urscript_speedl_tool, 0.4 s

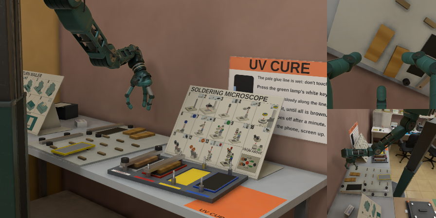R -93 316 1809, 0 100 0, -72 0 69, 76, tips 0 -46 153, 40 23 152, -40 23 152. Base. Camera 467, 0 18 98, 100 -2 0

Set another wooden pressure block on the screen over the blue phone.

speedl(in_tool([-0.001, 0.002, 0.012, 0.00, 0.00, 0.00]), a=5)
rq_move(123)
set_thumb([0.000, 0.000, 0.000])
set_index([0.000, 0.000, 0.000])
set_middle([0.000, 0.000, 0.000])
set_base([0.000, 0.000, 0.000])
